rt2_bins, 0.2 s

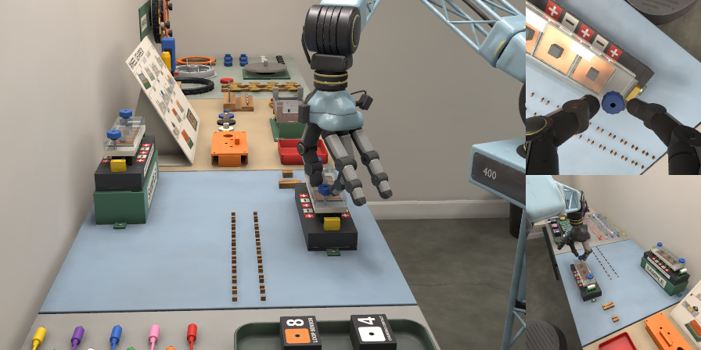R 489 -139 123, 0 0 -100, -19 98 0, 32, tips 0 -29 176, 30 125 157, 0 26 178, -30 125 157. Camera 1043 862 558, -37 -86 -35, -92 39 0

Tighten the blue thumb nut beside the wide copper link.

0 128 128 128 128 128 190 202 128 128 128 128 128 128 128 128 128 128 128 128
